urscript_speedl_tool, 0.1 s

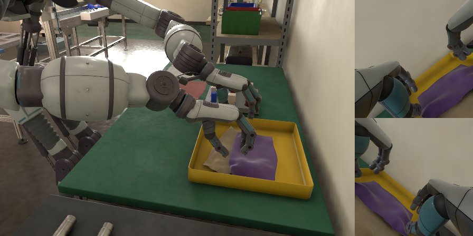R 149 418 618, 38 92 -9, 92 -38 -7, 30, tips 21 33 153, 30 83 154, 6 83 154. L 211 412 804, 38 92 -10, -86 39 34, 31, tips 21 -32 153, 30 -83 155, 6 -83 154. Base. Camera 1303, 0 47 88, 100 0 0

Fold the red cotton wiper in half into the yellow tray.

speedl(in_tool([0.001, 0.013, -0.124, 0.40, 0.06, 0.00]), a=5) # right
rq_move(190) # right
set_thumb([0.000, 0.000, 0.000]) # right
set_index([0.000, 0.000, 0.000]) # right
set_middle([0.000, 0.000, 0.000]) # right
speedl(in_tool([0.004, 0.018, -0.136, -0.44, 0.06, 0.00]), a=5) # left
rq_move(190) # left
set_thumb([0.000, 0.000, 0.000]) # left
set_index([0.000, 0.000, 0.000]) # left
set_middle([0.000, 0.000, 0.000]) # left
set_base([0.000, 0.000, 0.00])
